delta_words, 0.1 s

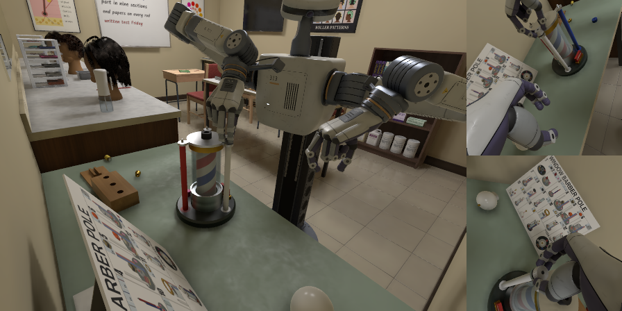R 0 219 562, -3 100 1, -29 0 -96, 17, tips 15 30 124, 24 61 125, 7 63 125, -10 42 56, -22 41 51. L 228 245 479, 1 100 0, 100 -1 -2, 41, tips 14 -19 125, 24 -74 125, 6 -74 125, -10 -41 66, -21 -39 60. Base. Camera 470, 2 44 90, 100 -5 0

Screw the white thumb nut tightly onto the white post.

R down 4 close 15t502514496i498492497m500494498r499500501l501500500 L right 0 open 1t500500500i500499500m500500500r500500499l500500500
